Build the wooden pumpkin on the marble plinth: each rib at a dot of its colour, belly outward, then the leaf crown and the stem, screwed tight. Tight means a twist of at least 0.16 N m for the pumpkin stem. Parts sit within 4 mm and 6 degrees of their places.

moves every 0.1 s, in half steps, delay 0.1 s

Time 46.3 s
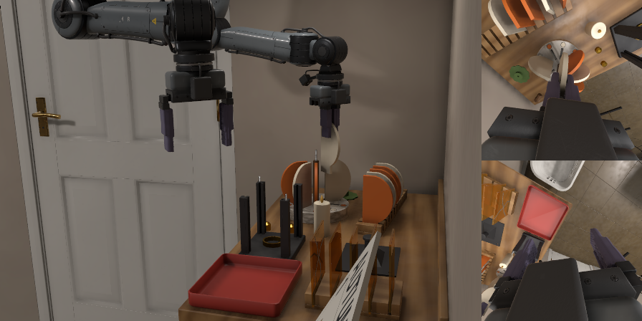C513 R478554493500600500406500465094e415494551 L553576610500600500412500452012e477506655

L500580500
L500572500
L500544500
hold
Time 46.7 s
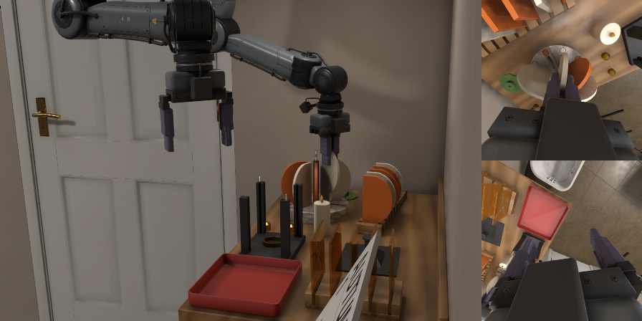C513 R478554492500600500406500465094e415494551 L553594610500600500412500452012e483507656

hold
hold
hold
L500504500
L499510501
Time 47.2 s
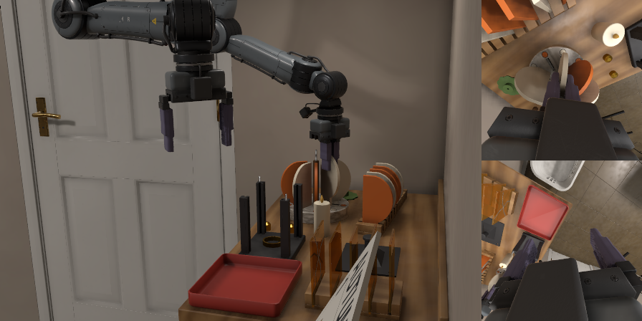C513 R478554492500600500406500465094e415494551 L553596610500600500412500452012e483507656

L499512501
L500510500
L501510499
L501510501
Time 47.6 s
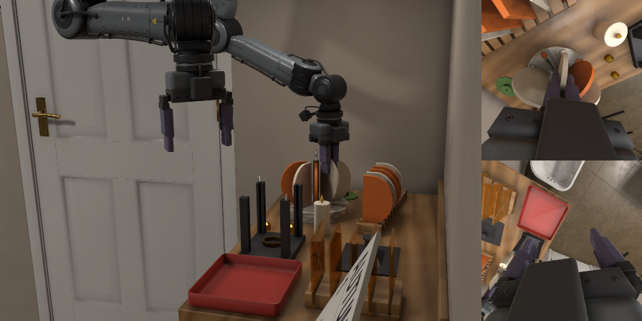C513 R478554493500600500406500465094e415494551 L553598610500600500412500452012e484507656

L500512500
L500512500
L500510500
L500510500
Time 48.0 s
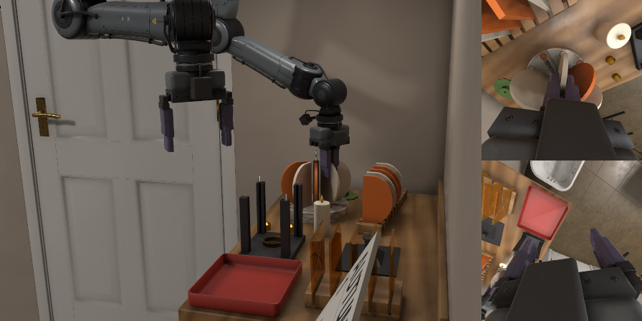C513 R478554492500600500406500465094e415494551 L553601610500600500412500452012e485508656

L500510500
L500508500
hold
hold
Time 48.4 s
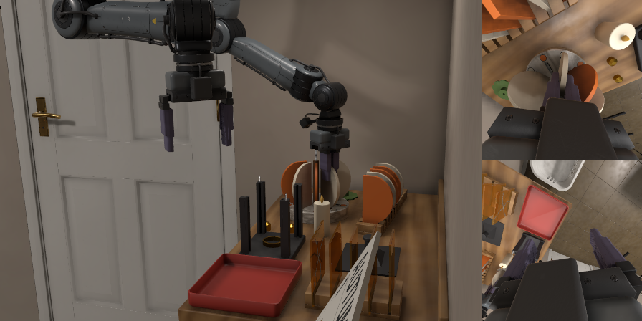C513 R478554492500600500406500465094e415494551 L553603610500600500412500452012e486508655

hold
L500500500500500500510
L500502500500500500507
hold
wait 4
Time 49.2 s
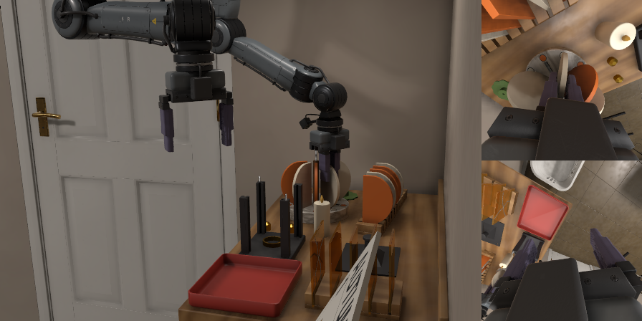C513 R478554492500600500406500465094e415494551 L553603610500600500412500452019e486508655

hold
hold
L500468500
L501436499
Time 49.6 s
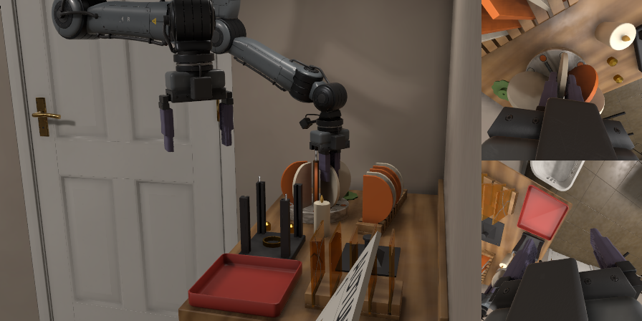C513 R478554492500600500406500465094e415494551 L553603610500600500412500452019e486508655

L510416502500496500500
L525410501500488500500
L561438504501472501500
L596472507501458501500
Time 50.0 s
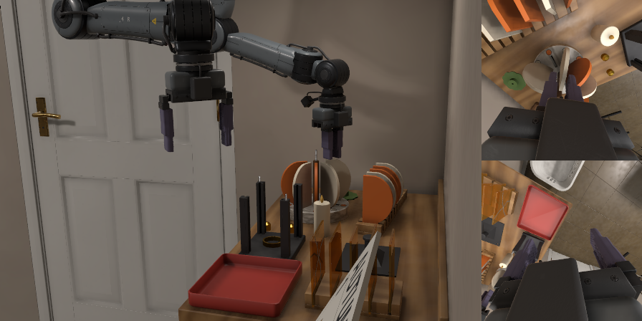C513 R478554493500600500406500465094e415494551 L556586610500600500414500448019e481507655

L613490508500452500500
L610498508500452500503
L603506506500454500500
L593512507501460499500
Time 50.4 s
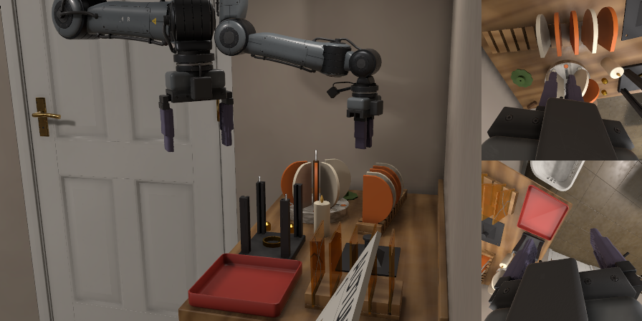C513 R478554493500600500406500465094e415494551 L578582612500600500437500422019e496509644

L561526504501474499500
L530534503500486500500
L508524500
L503508500
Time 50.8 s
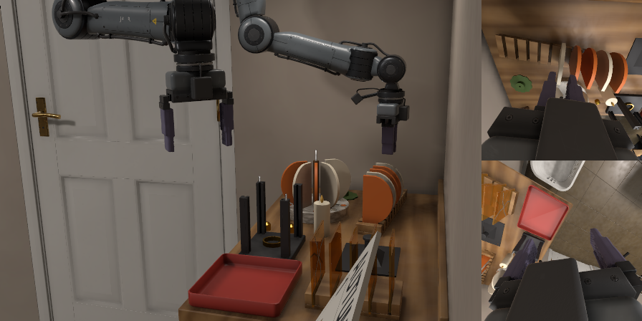C513 R478554492500600500406500465094e415494551 L593588613499600500456500410022e510508639

hold
hold
hold
hold
L500520500
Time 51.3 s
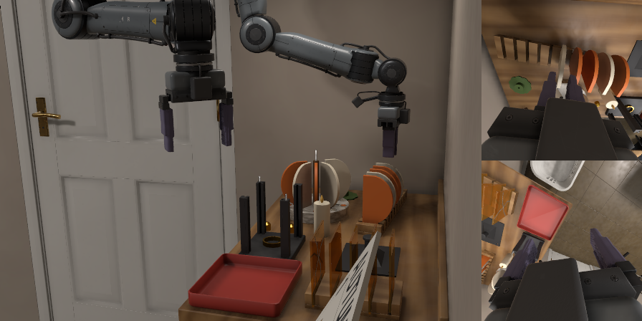C513 R478554492500600500406500465094e415494551 L593589613500600500456500410022e511508639

L500540500
L500550500
L500550500
L500544500
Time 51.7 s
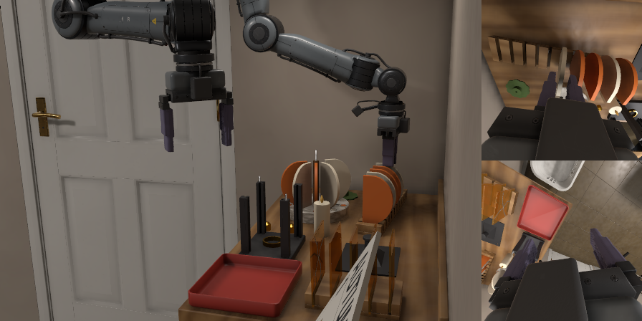C513 R478554492500600500406500465094e415494551 L593596613499600500456500410022e513507638

L500538500
L500522500
hold
hold
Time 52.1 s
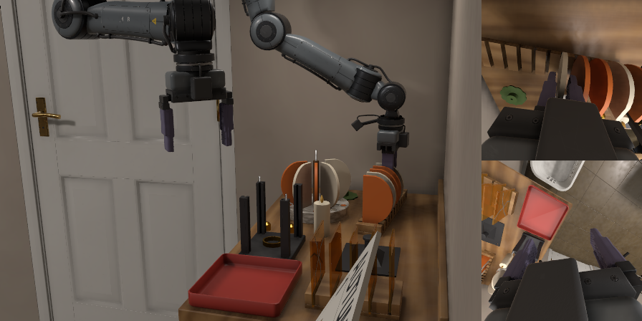C513 R478554492500600500406500465094e415494551 L593604613499600500456500410022e517506637

L500500500500500500478
hold
hold
hold
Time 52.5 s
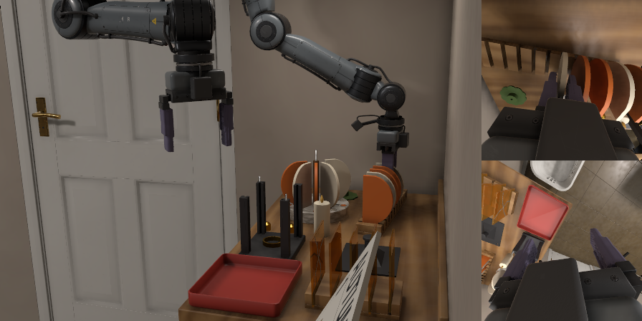C513 R478554492500600500406500465094e415494551 L593604613499600500456500410013e517506637

hold
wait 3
L500456500
L500410500
L499390501500500500500
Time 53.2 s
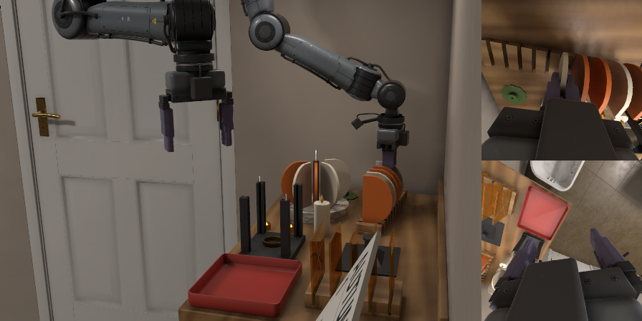C513 R478554492500600500406500465094e415494551 L593600613500600500456500410012e515507638

L500382500
L497380497
L491386490500506500500
L463416466497528494500
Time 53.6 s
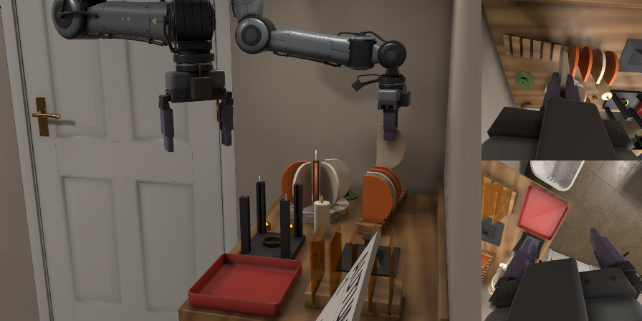C513 R478554492500600500406500465094e415494551 L593574613501600500456500410012e507508640

L432454440496548490500
L408482432498560489500
L399494437499568490500
L395500453500574494500
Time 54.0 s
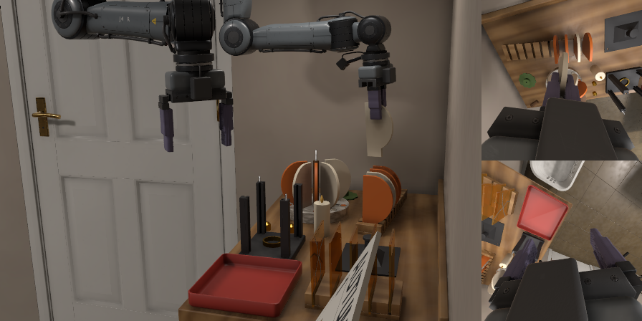C513 R477554492500600500406500465094e415494550 L580562602507600497430503429012e495509644

L394502467501576499500
L396500484503576497500
L401500501503574497500
L409502519504574499500
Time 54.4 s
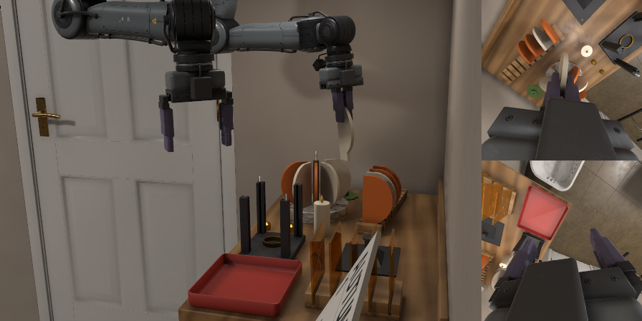C513 R478554492500600500406500465094e415494550 L557561594509599494403507479012e482508653

L417502527506574497500
L427500539504574496500
L438500548504574496500
L450502552504574496500
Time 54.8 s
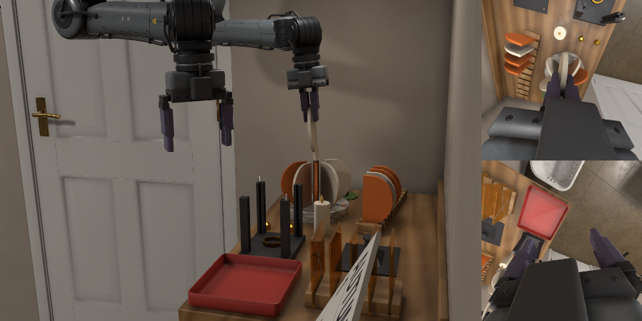C513 R478554493500600500406500465094e415494551 L538561600507599493407509536012e471503665

L462502554506574495500
L474500554507574496500
L483500553510574499500
L492502548510572502500
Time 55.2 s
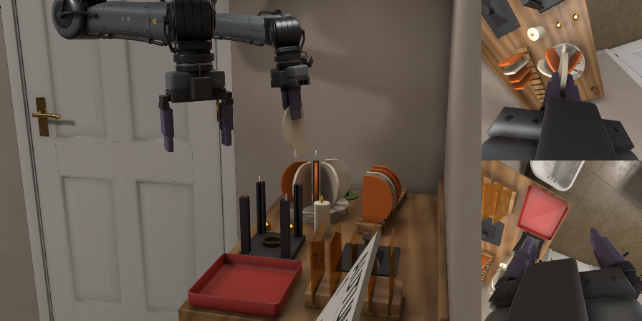C513 R478554493500600500406500465094e415494551 L529561612507600493443510581012e465497675

L499504547510572502500e464502443
L508504544510574502500e469504428
L514504542508574503500e474506421
L517518536506572503500e494506452
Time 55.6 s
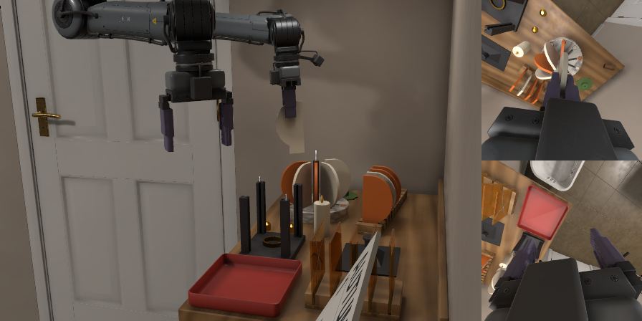C513 R478554493500600500406500465094e416494551 L529562622503600497496503600012e456497662

L520534533506566503500e524510511
L516548523503542503500e545504581
L507556507500516500500e553488617
L500562503500504500500e559484614
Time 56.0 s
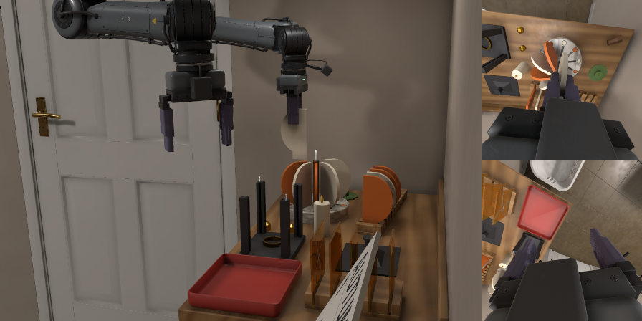C513 R478554492500600500406500465094e416494551 L532569629500600500541500591012e460499663

L499572499e569484594
L501580499e569488570
L499584501e558496539
L497576500e543502517
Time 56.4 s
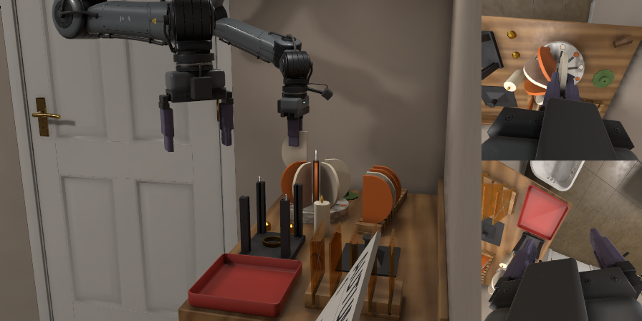C513 R478554493500600500406500465094e416494551 L532585629499600501543500590012e475496684

L500542500e522502507
Le506500503
L500500500
hold
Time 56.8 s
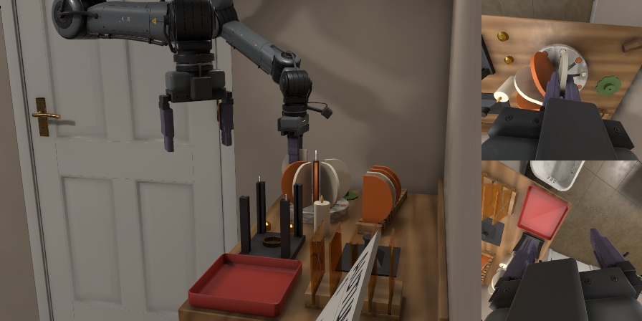C513 R478554492500600500406500465094e415494550 L532596629500600500543500590012e480496686

L500502500
L500506500
L500508500
L500510500
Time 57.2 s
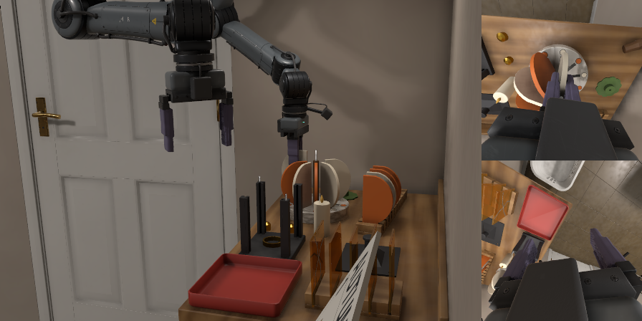C513 R478554492500600500406500465094e415494550 L532597629500600500543500590012e481497686

L499512499
L499510499
L500510500
L500510500
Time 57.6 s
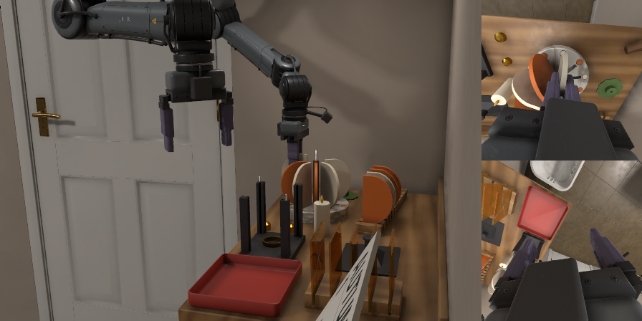C513 R478554492500600500406500465094e415494550 L532599629500600500543500590012e482497686

L500510500
L500512500
L500512500
L500510500
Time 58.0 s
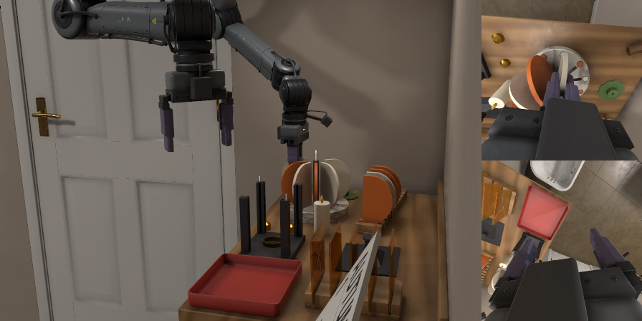C513 R478554492500600500406500465094e415494550 L532602629500600500543500590012e483497685

L500508500
hold
L500500500
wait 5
L500500500500500500510
L500500500500500500507
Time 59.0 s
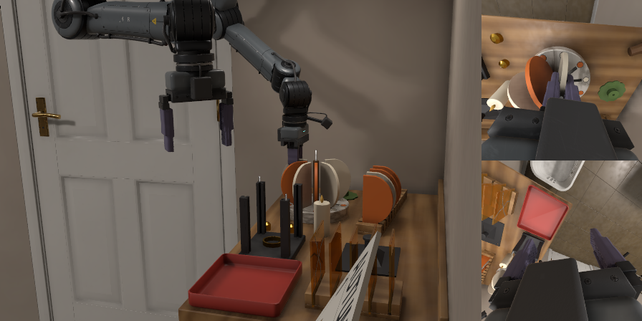C513 R478554492500600500406500465094e415494550 L532603629500600500543500590012e484498685

hold
hold
hold
hold
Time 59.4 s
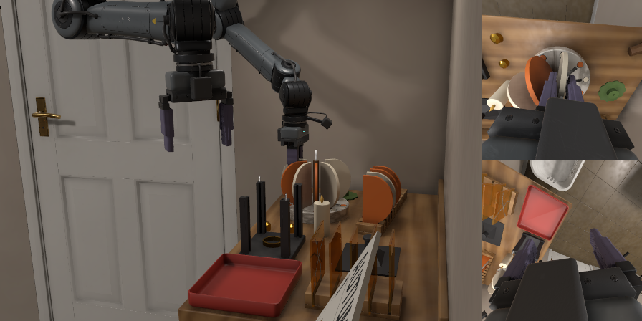C513 R478554492500600500406500465094e415494550 L532603629500600500543500590019e484498685

hold
hold
L500466500
L500430497500498500500
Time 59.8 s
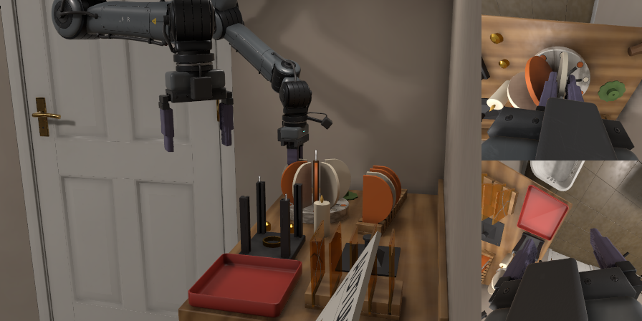C513 R478554492500600500406500465094e415494550 L532602629500600500543500590019e484498685

L509414495500486500500e450496486
L519416491500470500500e434512449
L532444487500448500500e445522425
L543476485501432501500e470528417
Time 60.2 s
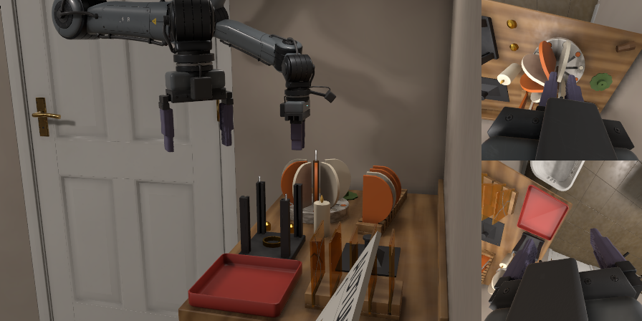C513 R478554492500600500406500465094e415494551 L535584628500600499527501596019e474497681

L549494480501426501500e491526425
L548498478501426499500e504520439
L546500479501426499500
L548500481500426500500
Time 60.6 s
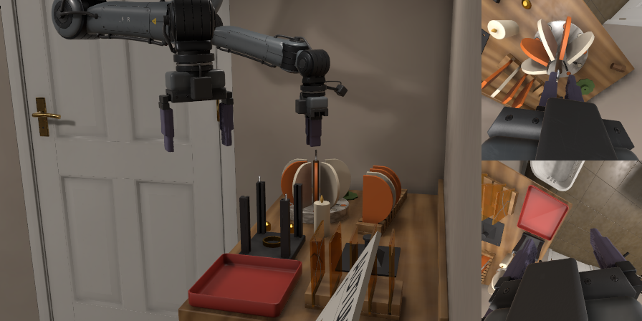C513 R478554492500600500406500465094e415494551 L545582623500600500471500596019e470503664

L549500480500426500500
L548498478501426499500
L546498479501426499500
L548500481500426500500
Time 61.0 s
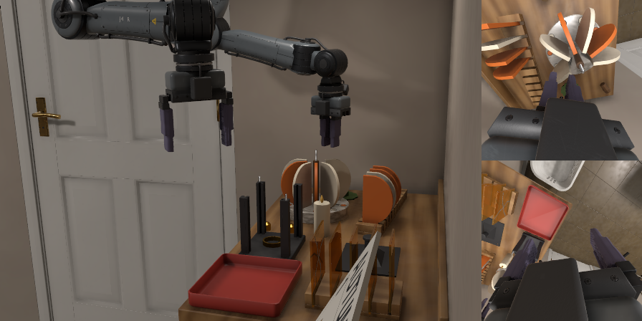C513 R478554492500600500406500465094e415494550 L556582619500600500423500563019e475506655

L546500479500426500500
L546500479501426499500
L546500479501426499500
L548498481500426500500
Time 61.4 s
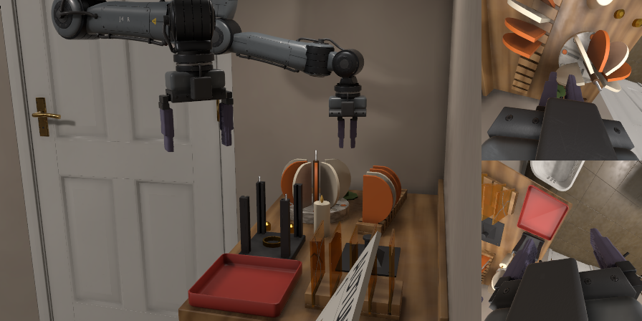C513 R478554492500600500406500465094e415494550 L567582615500600500401500510019e484508649

L549498480500426500500
L548500478500426500503
L546500479500428500500
L546500479501428499500
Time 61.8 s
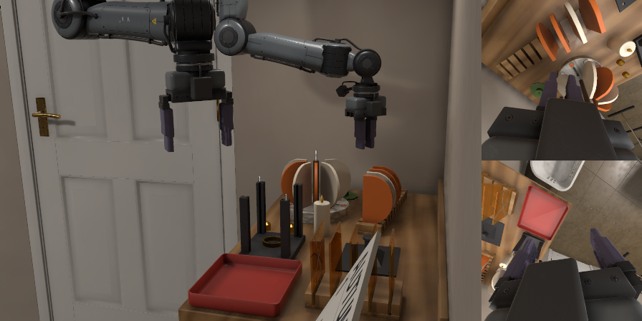C513 R478554492500600500406500465094e415494550 L577582610500600500411500454019e494509642

L546504479501426499500
L545512481500430500500e547490451
L535526487500448500500e539490451
L519536491500470500500
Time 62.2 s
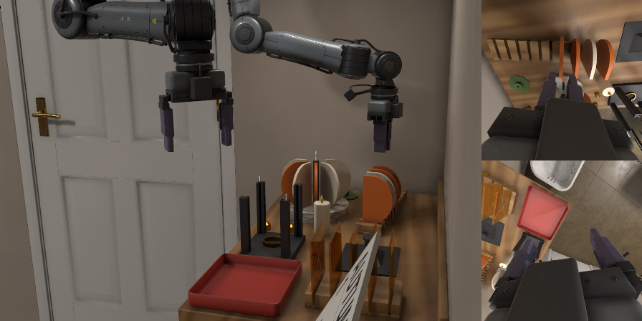C513 R478554492500600500406500465094e415494551 L588584606500600500448500415022e504508633

L506526497501486499500
hold
hold
L500520500
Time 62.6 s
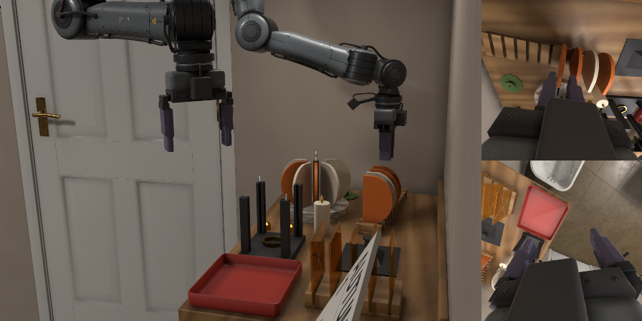C513 R478554492500600500406500465094e415494550 L589589605500600500457501410022e508507628

L503542500
L503550500
L501548501
L499544499
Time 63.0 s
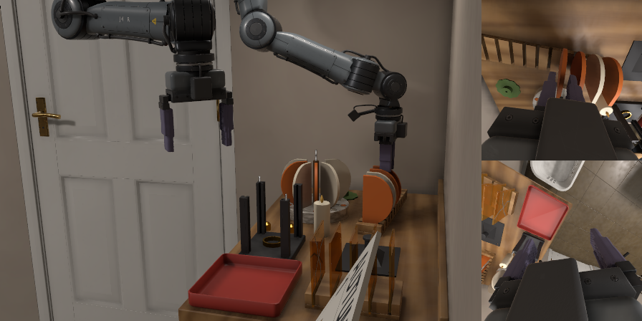C513 R478554492500600500406500465094e415494550 L589598605500600501456501410022e511506626

L499538499
L500522500
L500506500
hold
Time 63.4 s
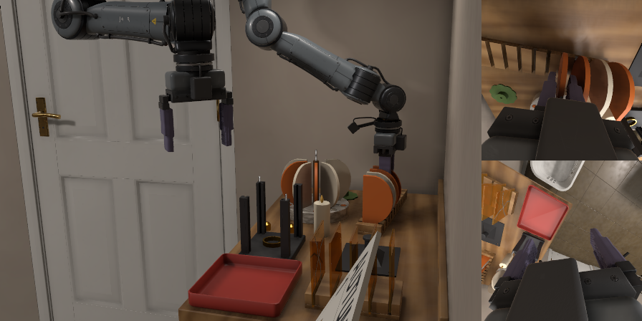C513 R478554492500600500406500465094e415494550 L589604605500600501456501410022e514505624

L500500500499500501478
L500500500
hold
hold
hold
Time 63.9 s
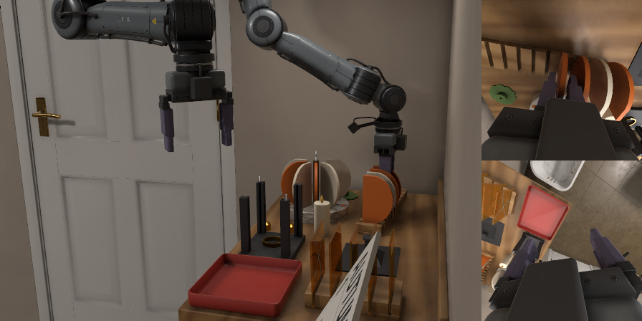C513 R478554492500600500406500465094e415494550 L589604605500600500456500410022e514505624

hold
hold
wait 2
L501500501e498506524
Le497508541
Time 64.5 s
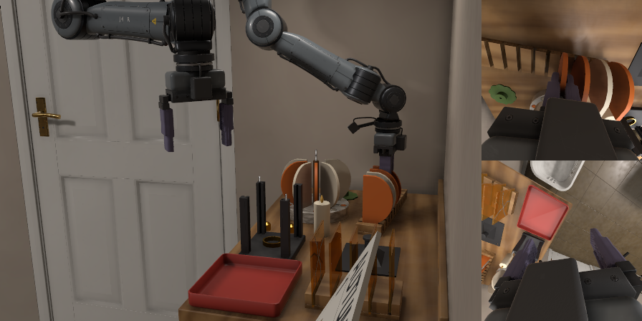C513 R478554492500600500406500465094e415494550 L589604605500600500456500410012e514505624

Le500506541
Le504504537
Le508502536
Le511500533
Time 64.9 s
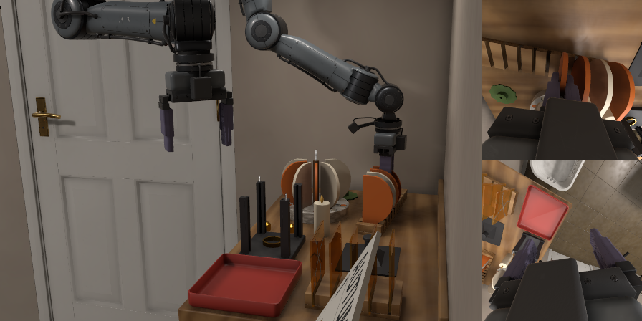C513 R478554492500600500406500465094e415494550 L589604605500600500456500410012e515506633

L500484500e501500531
L500446500e478506526
L499410501500500500500e461508517
L500392500
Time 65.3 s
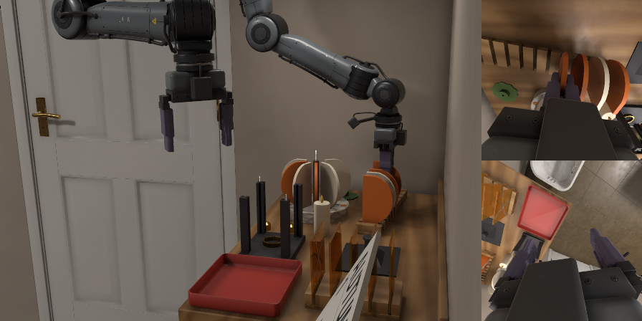C513 R478554493500600500406500465094e415494550 L589599605500600500456500410012e514507639

L500386497
L500384500
L488396511499490499500
L460422531493466490500
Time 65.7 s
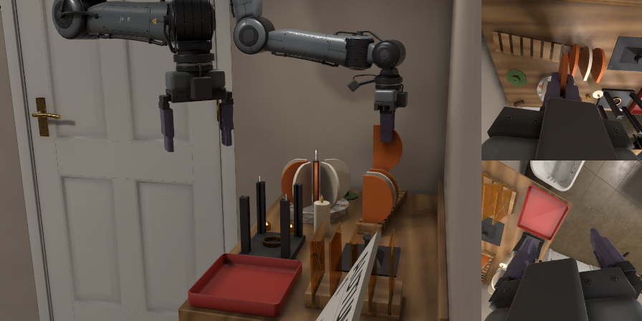C513 R478554492500600500406500465094e416494551 L589574605501600500456500410012e506508640

L437452547492446485500
L428480555493436493500
L434494555493430498500
L435500557494428500500
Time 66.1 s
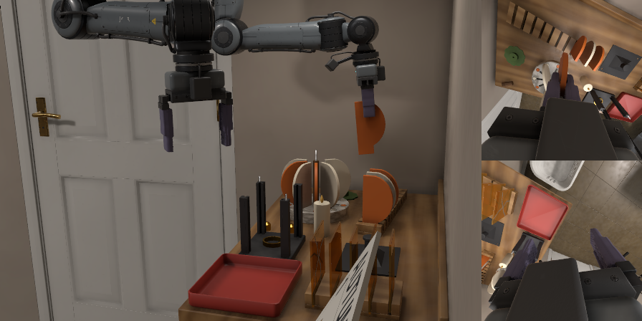C513 R477554493500600500406500465094e415494551 L577562614509600497491498400012e487509646

L435502557496428501500
L437502555496430504500
L445510550497434508500
L458532543501440516500
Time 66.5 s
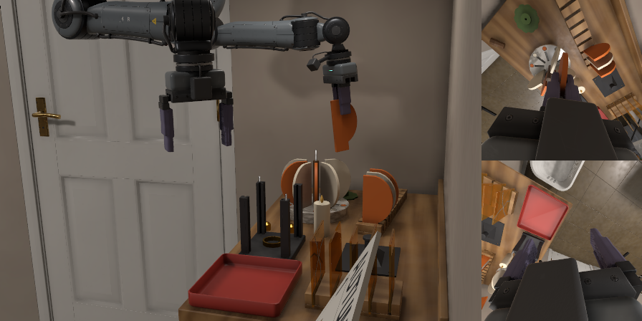C513 R478554493500600500406500465094e415494551 L563562627509600498545494411012e470505651

L473554533504454516500
L488572516502478509500
L497582506
L500582500500500500500
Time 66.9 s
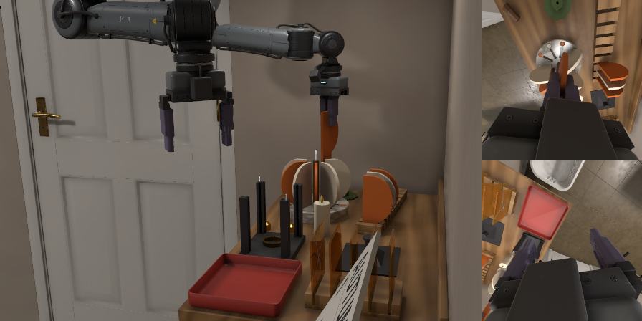C513 R478554493500600500406500465094e415494551 L556573634500600500573500431012e468505648

L500580500
L500580500
L499566499
L500532500
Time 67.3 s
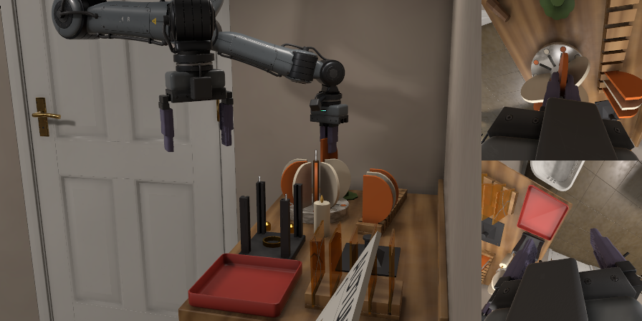C513 R478554492500600500406500465094e415494551 L556592634500600500573500431012e472506640

L500506500
hold
hold
L500500500
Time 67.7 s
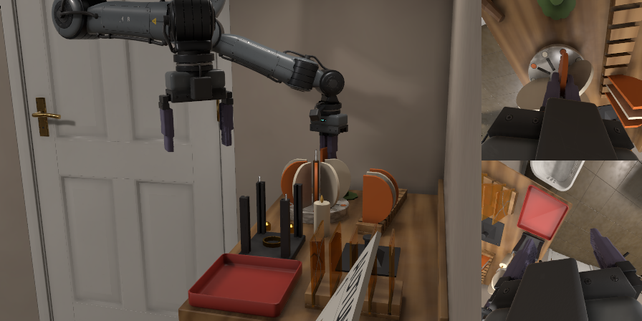C513 R478554492500600500406500465094e415494551 L556596634500600500573500431012e473506639

L501506501
L501510501
L501510499
L500510500
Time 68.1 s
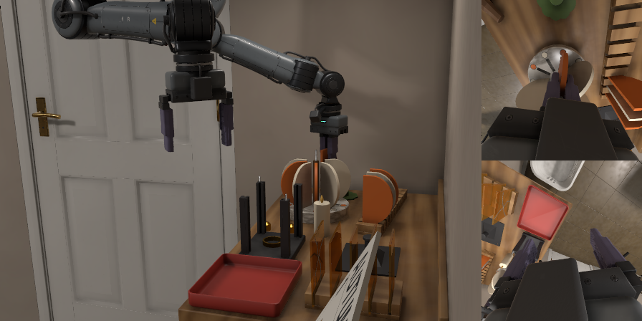C513 R478554492500600500406500465094e415494551 L556597634500600500573500431012e474506639

L500510500
L500512500
L500512500
L500510500
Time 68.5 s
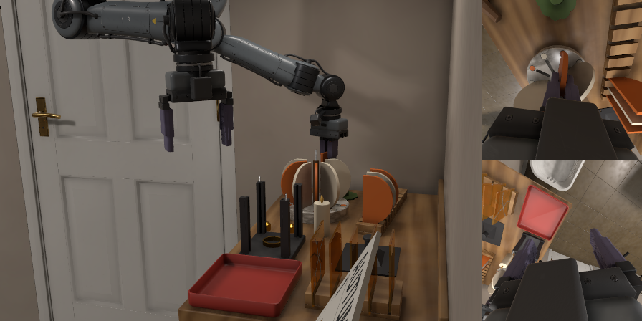C513 R478554493500600500406500465094e415494551 L556600634500600500573500431012e475506638

L500510500
L500512500
L500508500
hold
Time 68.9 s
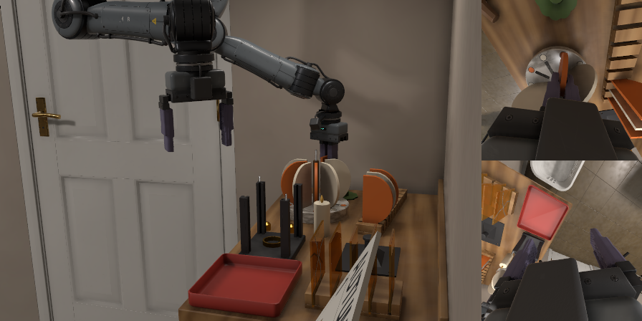C513 R478554492500600500406500465094e415494551 L556602634500600500573500431012e476507637

L500500500
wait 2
L500500500500498500510
L500500500500498500507
L500500500500500500500
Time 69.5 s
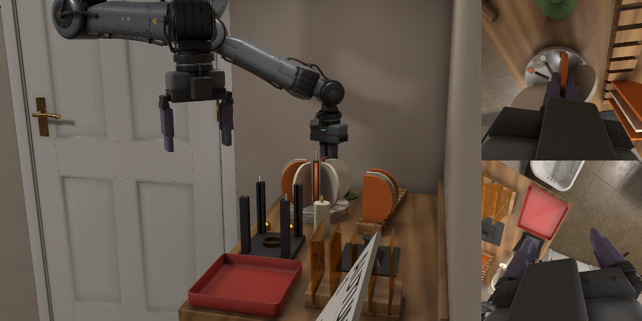C513 R478554492500600500406500465094e415494551 L556603634500600500573500432012e476507637

hold
hold
hold
hold
